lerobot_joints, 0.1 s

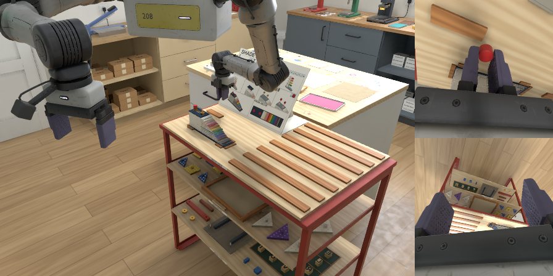R joints 86 2 -88 64 -95 89 -118, 594 56 438, 0 0 -100, 0 -100 0, 94. L joints -27 11 -122 83 -29 -89 -72, -354 31 118, 0 0 -100, 33 94 0, 17. Torso joints 626. Base. Camera 1046 479 757, -81 -31 -51, -34 94 -3
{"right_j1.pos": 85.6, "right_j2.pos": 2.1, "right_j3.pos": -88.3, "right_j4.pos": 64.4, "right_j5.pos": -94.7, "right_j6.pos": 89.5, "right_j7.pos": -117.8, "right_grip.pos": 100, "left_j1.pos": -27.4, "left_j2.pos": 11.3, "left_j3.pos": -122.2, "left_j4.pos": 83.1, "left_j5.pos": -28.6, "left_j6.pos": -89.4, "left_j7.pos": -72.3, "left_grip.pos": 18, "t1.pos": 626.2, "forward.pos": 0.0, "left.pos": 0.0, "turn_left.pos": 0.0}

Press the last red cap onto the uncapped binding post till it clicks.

{"right_j1.pos": 85.6, "right_j2.pos": 2.1, "right_j3.pos": -88.3, "right_j4.pos": 64.3, "right_j5.pos": -94.6, "right_j6.pos": 89.5, "right_j7.pos": -117.8, "right_grip.pos": 100, "left_j1.pos": -27.6, "left_j2.pos": 13.2, "left_j3.pos": -119.3, "left_j4.pos": 88.2, "left_j5.pos": -30.0, "left_j6.pos": -91.2, "left_j7.pos": -67.0, "left_grip.pos": 0, "t1.pos": 626.2, "forward.pos": 0.0, "left.pos": 0.0, "turn_left.pos": 0.0}
